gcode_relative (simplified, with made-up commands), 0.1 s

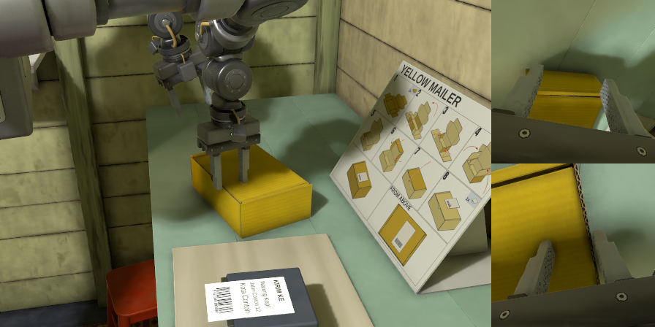R 460 -29 87, 0 0 -100, -99 -13 0, 44. L 455 198 163, 25 3 -97, 96 12 26, 64. Base. Camera 174 -901 571, 31 84 -44, 94 -35 -1

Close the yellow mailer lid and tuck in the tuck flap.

T1 G91 G1 X-0.1 Y0.0 Z3.9 A0.0 B0.0 C0.0 S44.3
